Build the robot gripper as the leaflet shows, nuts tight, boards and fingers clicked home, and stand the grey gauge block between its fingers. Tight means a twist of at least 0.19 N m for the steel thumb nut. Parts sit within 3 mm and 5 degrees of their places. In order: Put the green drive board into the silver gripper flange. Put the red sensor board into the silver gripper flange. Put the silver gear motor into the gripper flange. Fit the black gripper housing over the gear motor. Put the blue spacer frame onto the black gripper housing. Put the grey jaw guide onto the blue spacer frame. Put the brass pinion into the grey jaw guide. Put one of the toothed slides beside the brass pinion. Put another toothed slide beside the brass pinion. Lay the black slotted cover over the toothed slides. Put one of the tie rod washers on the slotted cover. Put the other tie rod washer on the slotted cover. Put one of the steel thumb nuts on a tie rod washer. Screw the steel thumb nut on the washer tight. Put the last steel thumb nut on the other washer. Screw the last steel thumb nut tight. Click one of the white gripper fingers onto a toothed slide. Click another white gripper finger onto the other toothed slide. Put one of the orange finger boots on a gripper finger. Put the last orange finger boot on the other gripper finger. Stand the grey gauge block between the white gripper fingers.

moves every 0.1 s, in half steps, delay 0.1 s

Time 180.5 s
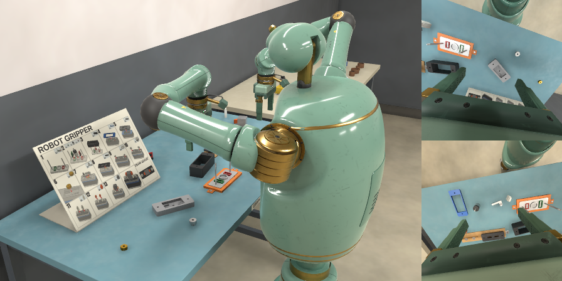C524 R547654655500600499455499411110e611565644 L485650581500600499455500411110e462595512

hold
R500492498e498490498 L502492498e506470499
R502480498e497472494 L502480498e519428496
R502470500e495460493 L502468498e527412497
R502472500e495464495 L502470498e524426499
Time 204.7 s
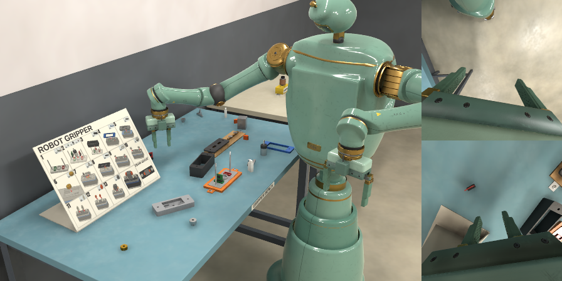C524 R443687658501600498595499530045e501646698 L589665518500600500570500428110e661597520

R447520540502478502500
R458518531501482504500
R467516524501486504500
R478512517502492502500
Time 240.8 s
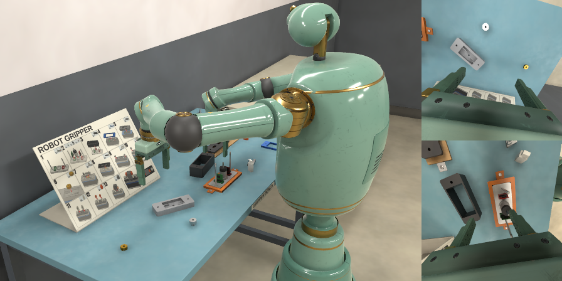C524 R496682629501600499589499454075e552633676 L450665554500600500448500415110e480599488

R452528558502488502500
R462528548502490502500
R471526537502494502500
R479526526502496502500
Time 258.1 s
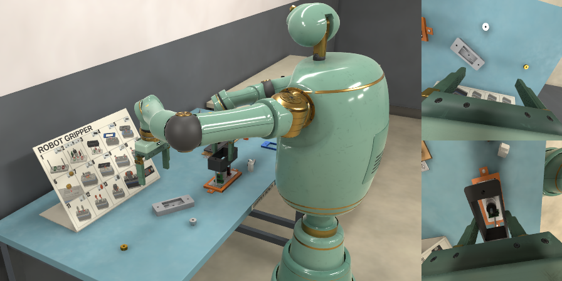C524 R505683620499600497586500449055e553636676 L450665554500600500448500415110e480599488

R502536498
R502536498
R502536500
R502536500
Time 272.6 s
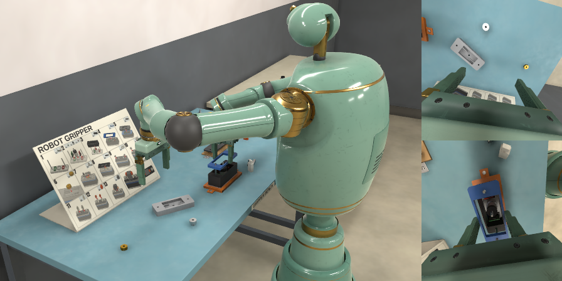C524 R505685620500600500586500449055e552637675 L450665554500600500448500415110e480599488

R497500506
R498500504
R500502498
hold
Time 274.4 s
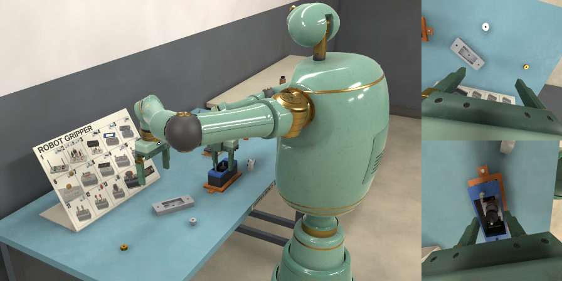C524 R505693620499600500586500449055e555643673 L450665554500600500448500415110e480599488

R502502500500500500511
hold
hold
R500498498
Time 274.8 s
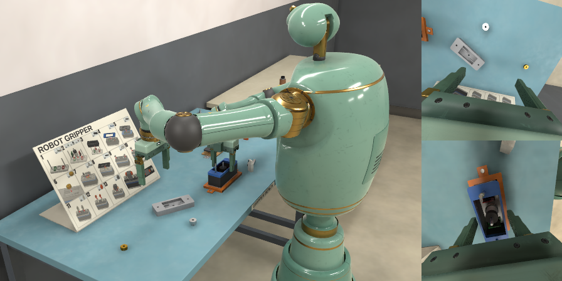C524 R505693620499600499586500449066e556644673 L450665554500600500448500415110e480599488

hold
hold
hold
R502490500 L502494500500502500500
R502480502 L502488502500506500500
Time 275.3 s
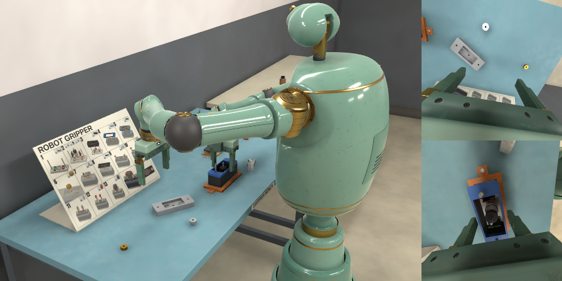C524 R505693620499600500586500449066e555643673 L450665554500600500448500415110e480599488

R506466515 L503488504500514500500
R510456530 L505494509500524500500
R520452551 L506500513500530500500
R529454572500500498500 L506506513500534500495
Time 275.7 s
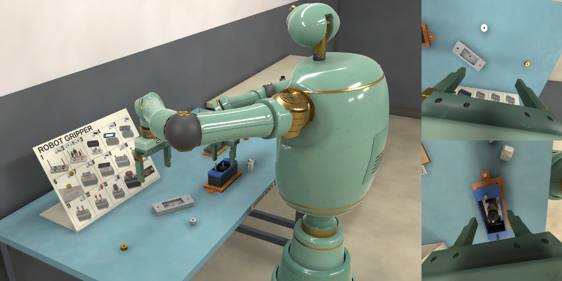C524 R506687623499600500586501449066e555639677 L451663555500600500439500421110e480599489

R534458583e547470560 L508510513500536500500
R535460587e555474559 L508512513500536500496
R535464589e559474556 L508514513500536502500
R537468591e564476552 L509516511500536502497
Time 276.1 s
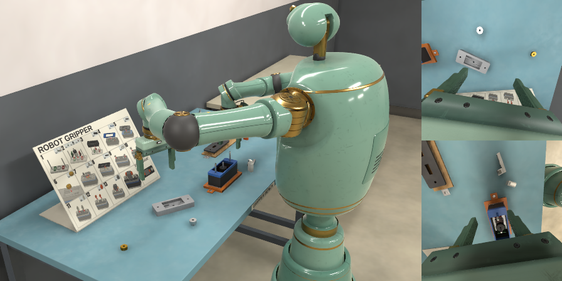C524 R513677640499600500586501449066e565632690 L452665558500600500420500440101e478600491

R537468593e567476547 L506516513500538500500
R537470591e567478541 L506516513500536500496
R537472593 L506518513500536500500
R537476593 L509518511500536500496
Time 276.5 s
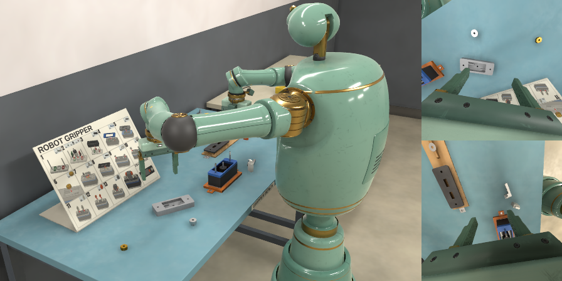C524 R520670660499600500586501449066e580627701 L453669561500600500406500465094e477601493

R535476591 L507518511500536500500
R535478591 L506520513500536500496
R534484581 L508520513500536500500
R529490570 L508520513500536500497
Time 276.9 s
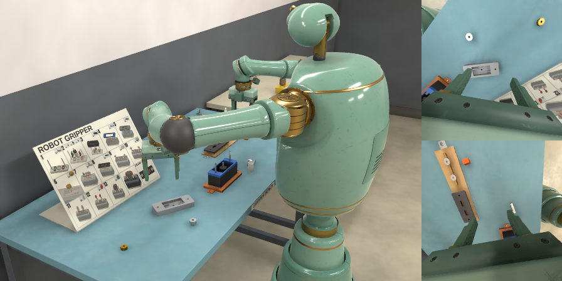C524 R528665681499600500586501450066e595622707 L455673563500600500400500492086e476604495

R523494557 L506520513502536502500
R519496545 L507522511502536502496
R512502530e514506500 L507522511500536500500
R506506517 L506522513500536500497
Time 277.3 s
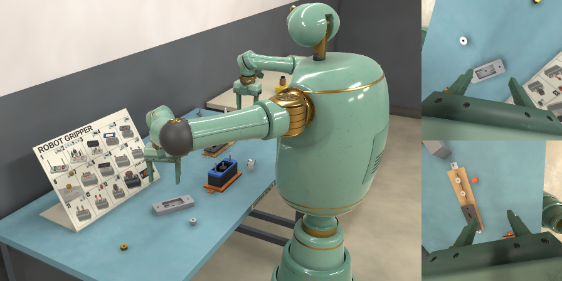C524 R533664694499600500586501450066e604621708 L457678566500600500402500520079e475607497

L506522513500536500500
L506522513500538500500
L506524513500538500500
L509524511500536500500
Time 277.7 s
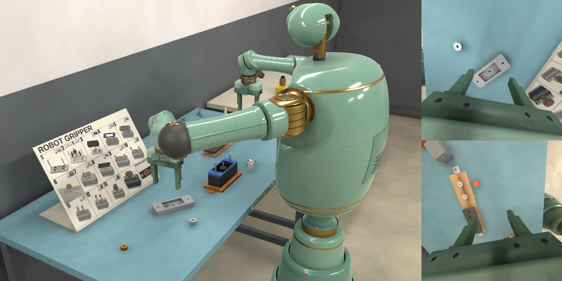C524 R534665696499600500586501449066e605622708 L458683569500600500412500547076e474610500

L509524511500536502500e496508514
L506524513500536502500
L506526513500536500500
L506528513500534500500
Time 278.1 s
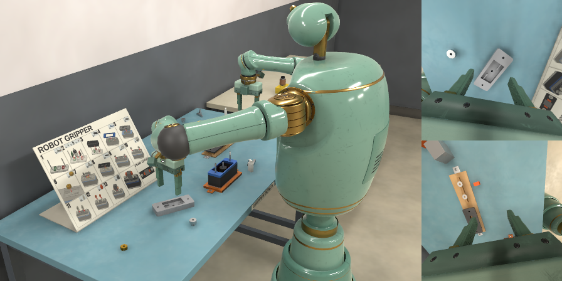C524 R534665696499600500586501449066e605622708 L459689572500600499428500569076e473612504

L507526511502532500500
L507524511502530500500
L505522509500524500500
L503520506500518500500
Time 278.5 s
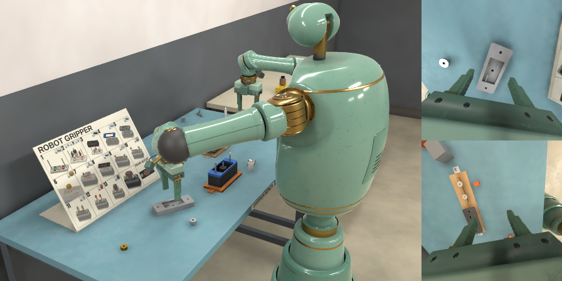C524 R534665696499600500586501449066e605622708 L461695574500600500448500585076e472616506

L504516502500512502500
L502510500500506502500
hold
L500500500
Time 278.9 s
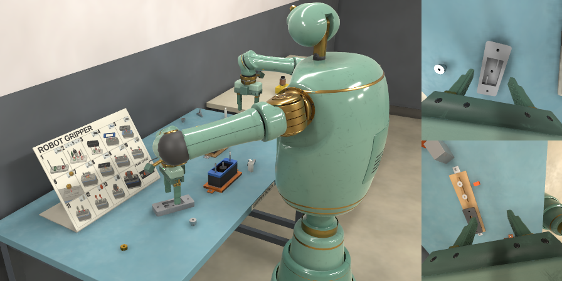C524 R534665696499600500586501449066e605622708 L461699575500600500456500590076e472618508

hold
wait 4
L502508500
L504520501
L504532502
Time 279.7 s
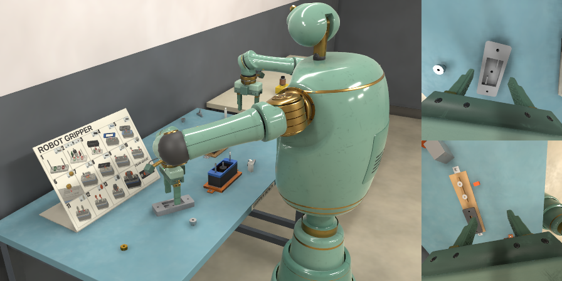C524 R534665696499600500586501449066e605622708 L461699576500600500456500590076e472619508

L504538502
L502532500
L500520498
L500508498
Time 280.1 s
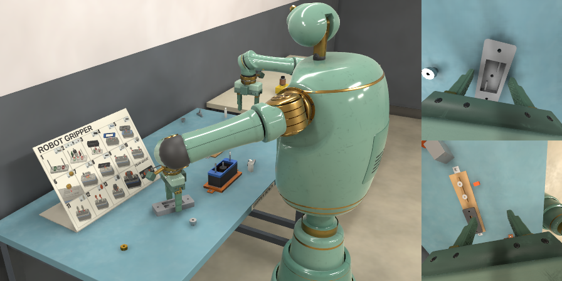C524 R534665696499600500586501449066e605622708 L462707576500600500456500590076e472623510

hold
hold
L500500500500500500468
hold
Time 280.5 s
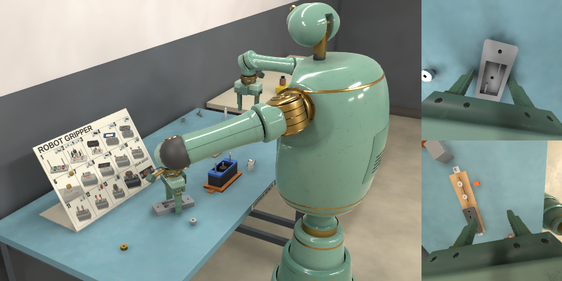C524 R534665696499600500586501449066e605622708 L462708576500600500456500590076e473623510

hold
hold
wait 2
L502490500
L504480502500498500500
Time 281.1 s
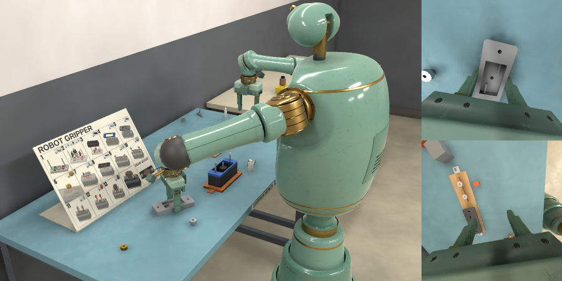C524 R534665696499600500586501449066e605622708 L462708576500600500456500590056e473623510

L507464509500496500500
L512450516500494500500
L523438529500490500500
L533434542500484500500
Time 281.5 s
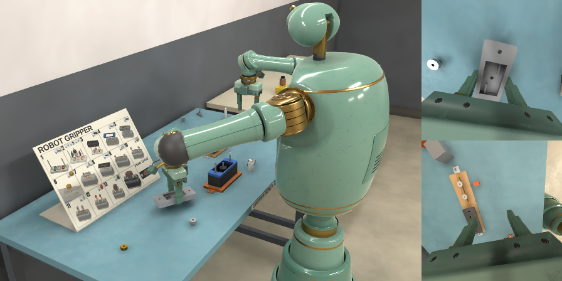C524 R534665696499600500586501449066e605622708 L464699578500600500453500588056e472620510

L540434553500480498500e485462542
L546438562500478498500
L550444567500476500500
L553448571500474500500
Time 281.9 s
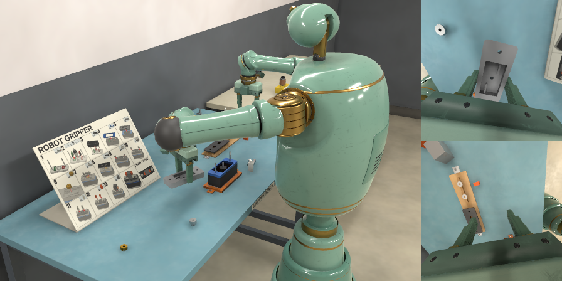C524 R534665696500600500586501449066e605622708 L473686591500600500440500580056e469613518

L553454573500474498500
L553460573500474498500
L552468569500474500500
L548476565502476500500
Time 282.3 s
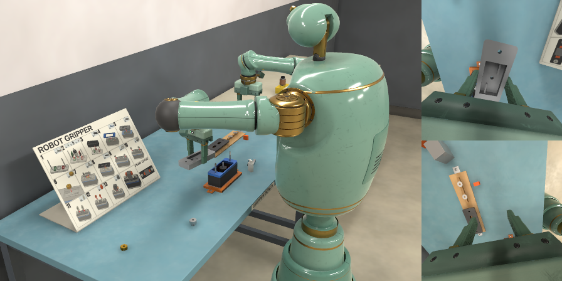C524 R534665696499600500586501449066e605622708 L484676607500600500425500566056e468606535

L541486556502480498500
L536496547500482498500
L528506536500486500500
L519514527502490500500
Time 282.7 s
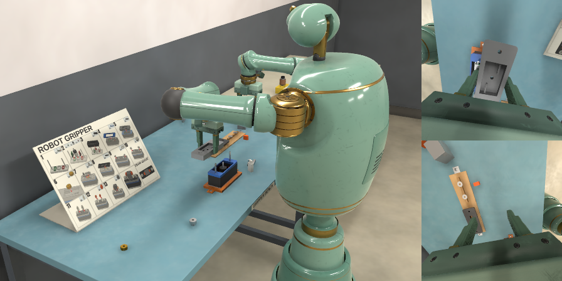C524 R534665696499600500586501449066e605622708 L493675618500600499416501554056e471603550

L510516515
L503512504
L502506500
hold
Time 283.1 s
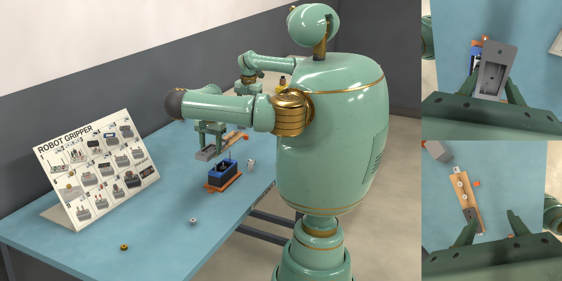C524 R534665696499600500586501449066e605622708 L494678621500600500414500551056e472605554

hold
hold
L500498498
hold
hold
L500498498
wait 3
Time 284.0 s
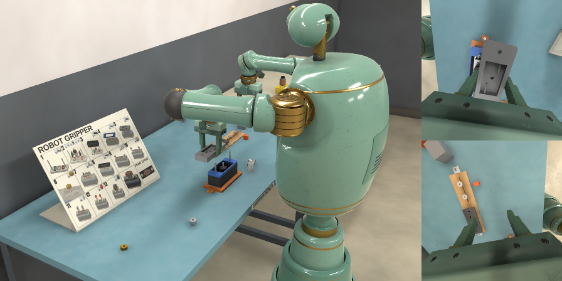C524 R534665696499600500586501449066e605622708 L494678621500600500414500551056e472605554

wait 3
L510498499
L520500501
L536502503498500500500
L546504504
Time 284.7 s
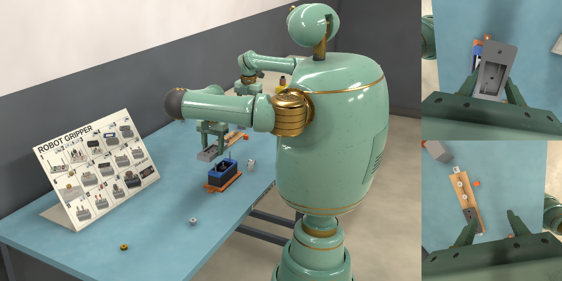C524 R534665696499600500586501449066e605622708 L497678621500600500414500551056e472605554

L544508504
L536510503
L520510501500500498500
L508508499
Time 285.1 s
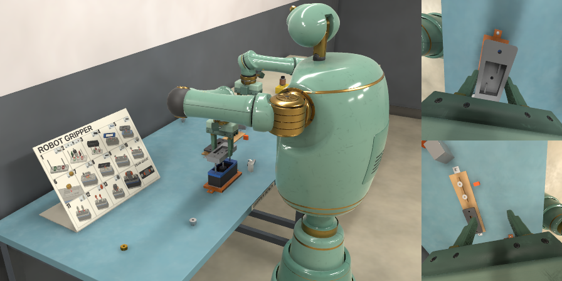C524 R534665696499600500586501449066e605622708 L506680622501600499414501551056e474605559

L500508498
L500506498
L500506498
L502506500
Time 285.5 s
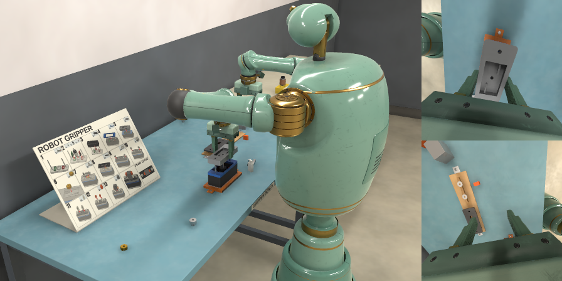C524 R534665696499600500586501449066e605622708 L506682622501600499414501551056e474607559

L500506500
L500508498500498500500
hold
hold
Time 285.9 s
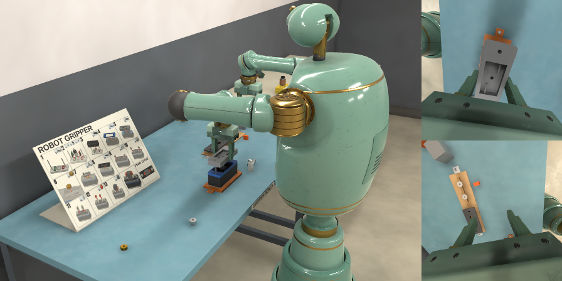C524 R534665696499600500586501449066e605622708 L506684622501600499414501550056e474608560

hold
L502502500
L502506500
L502510498
L500508498
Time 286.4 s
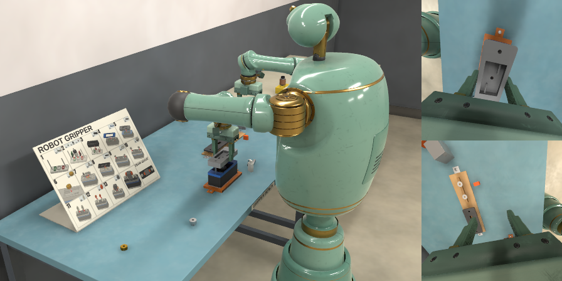C524 R534665696499600500586501449066e605622708 L506685622501600499414501551056e474608560

L500504498
hold
hold
L504502502
L503502504
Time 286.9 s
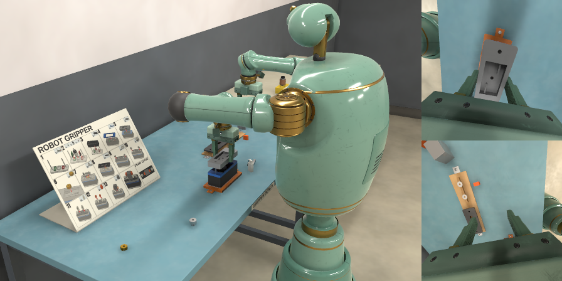C524 R534665696499600500586501449066e605622708 L506686622501600499414501550056e474609560

L500500500
L497500496
L501502496
L506500497
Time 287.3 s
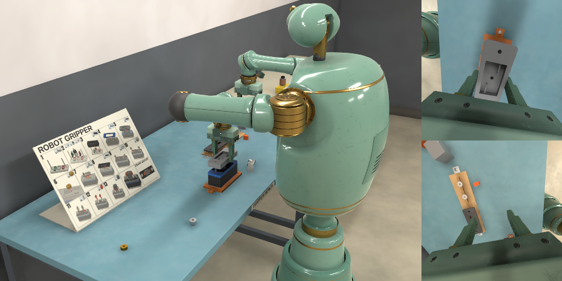C524 R534665696499600500586501449066e605622708 L506686622501600499414501550056e474609560

L504498501
L499498506500500500500
L500500502
L500500498
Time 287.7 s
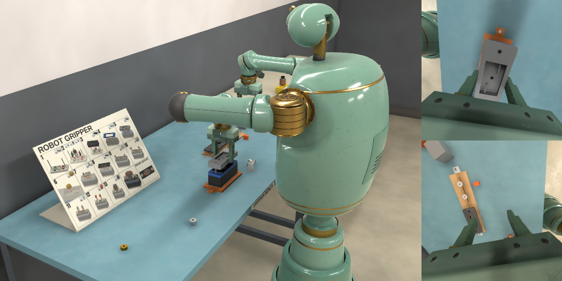C524 R534665696499600500586501449066e605622708 L506686622501600499414501551056e474609560

L501500496
hold
hold
L500506498
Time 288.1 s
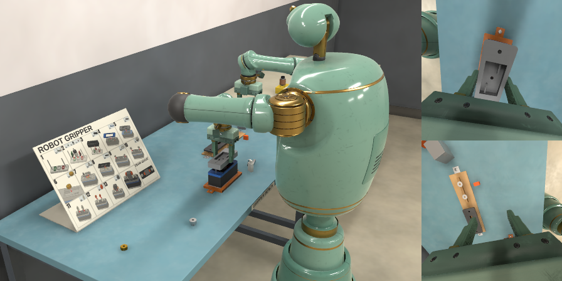C524 R534665696499600500586501449066e605622708 L506687622501600500414501551056e474610560

L502514498
L502518498
L502518498
L502516498
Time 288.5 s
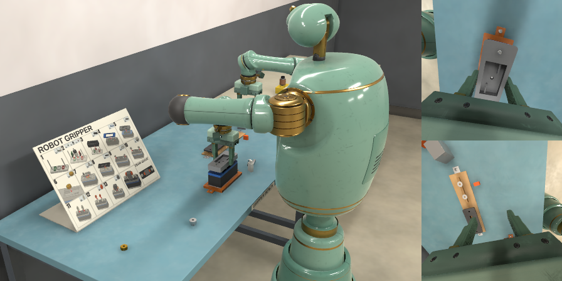C524 R534665696499600500586501449066e605622708 L506690622501600500414501551056e475611560

L500512498
hold
hold
hold
L500500498500500500510
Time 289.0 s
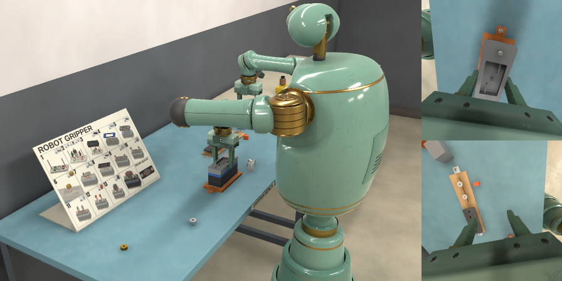C524 R534665696499600500586501449066e605622708 L506692622501600500414501551056e475613560

hold
hold
hold
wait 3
L502490500
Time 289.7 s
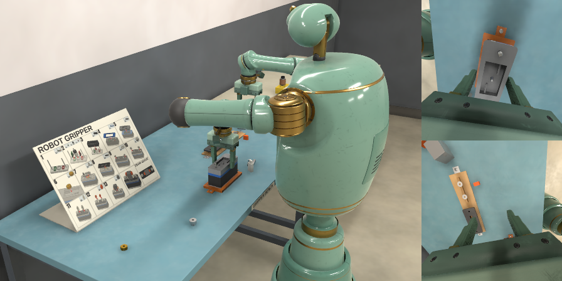C524 R534665696499600500586501449066e605622708 L506692622501600500414501551066e475614560

L500478498
L497462494
L490452485500502500500
L471462458500508500500
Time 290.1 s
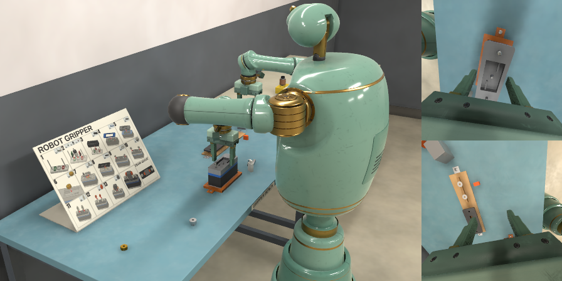C524 R534665696499600500586501449066e605622708 L506687621501600500414501551066e474610559

L450478433500512500496
L438490419500512500500
L436498415498512500496
L438504416498514500500
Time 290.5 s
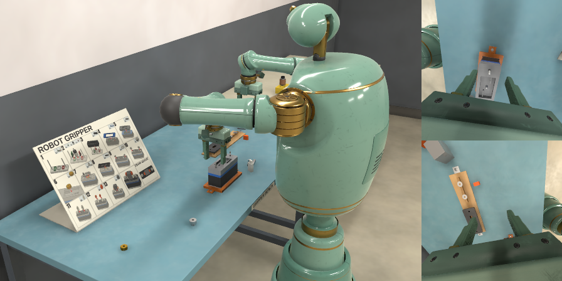C524 R534665696499600500586501449066e605622708 L496682609501600500418501557062e469606544

L438506416500514502496
L436508413500514502500
L436508415498514500496
L436510417498512500500
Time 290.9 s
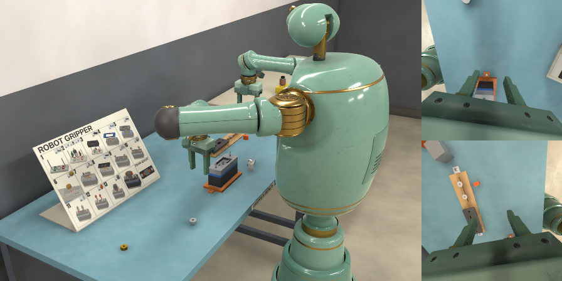C524 R534665696499600500586501449066e605622708 L483683591501600500424500565054e468608522

L436510417500512502496
L438512417500514502500
L436512415500514502496
L438514417498512500500
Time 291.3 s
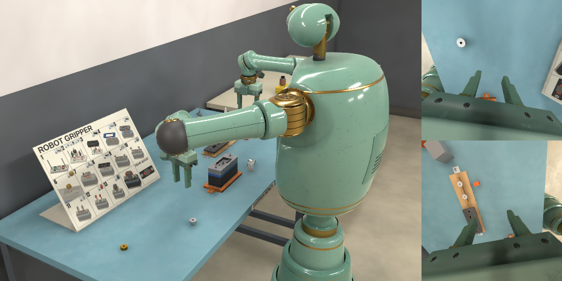C524 R534665696499600500586501449066e605622708 L468685573501600500431500572046e473610503

L438514419498512500497
L438514419500512502500
L438514417500512502500
L438516417500514502500
